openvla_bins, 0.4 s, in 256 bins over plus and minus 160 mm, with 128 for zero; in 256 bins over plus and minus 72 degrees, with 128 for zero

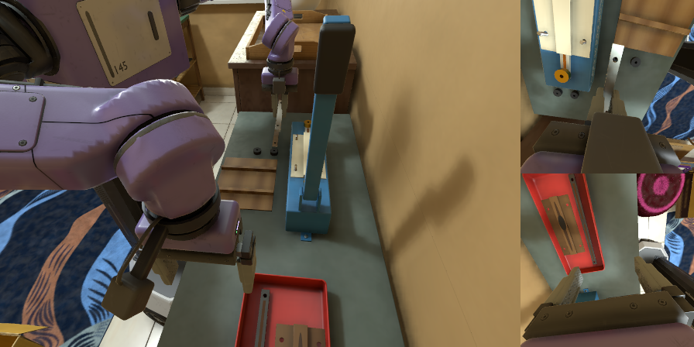R -67 130 349, 4 74 67, -99 -5 11, 94. L 57 -182 796, 4 73 68, -99 -5 12, 15. Base. Camera 524, -4 -74 -67

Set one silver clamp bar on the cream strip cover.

128 128 128 128 128 128 255 166 163 79 128 128 128 26 128 128 128
